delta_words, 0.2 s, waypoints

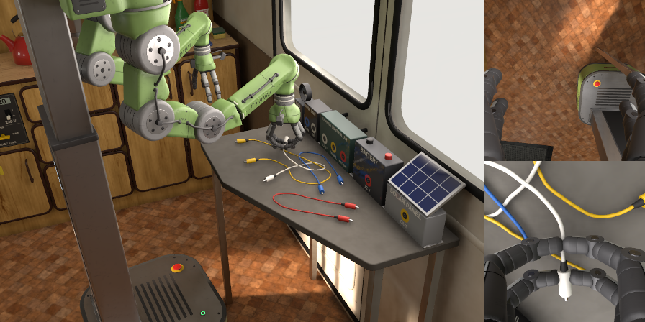R 89 773 1368, -1 100 -6, -97 0 23, 0, tips 18 -7 131, 18 6 131, -18 11 129, -18 -12 129. L -177 728 1745, 0 100 0, 44 0 -90, 126, tips 18 74 147, 18 -74 147, -18 -74 147, -18 74 147. Base. Camera 802, -3 51 86, 100 6 0

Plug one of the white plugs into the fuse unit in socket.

R right 6 up 1 away 17 tipaway 1 cw 17t500519484i500471474m500475482r500525482 L right 0 tipaway 0 B500500500
